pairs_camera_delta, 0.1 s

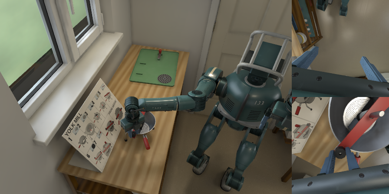R -64 187 1119, 0 72 69, 82 -39 42, 28. L 491 133 807, 0 72 69, 82 40 -41, 110. Base. Camera 1054, 0 -72 -69

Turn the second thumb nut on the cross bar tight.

R: position x=+0 y=+1 z=+3 rotation rx=+0.4 ry=+18.0 rz=+17.3 grip=-28 | L: position x=+0 y=+0 z=+0 | base forward=+0 left=+0 turn_left=+0.0
